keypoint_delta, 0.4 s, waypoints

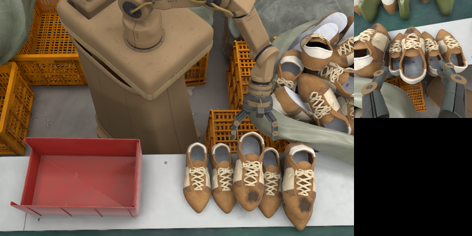R 214 927 400, -2 78 -63, -100 4 8, 95, tips 0 -55 122, 10 54 123, -10 54 123. Camera 1879, 0 90 44, 100 0 0

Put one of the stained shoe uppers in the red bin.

R505552477484501501508497499t500506500i500493500m500493500
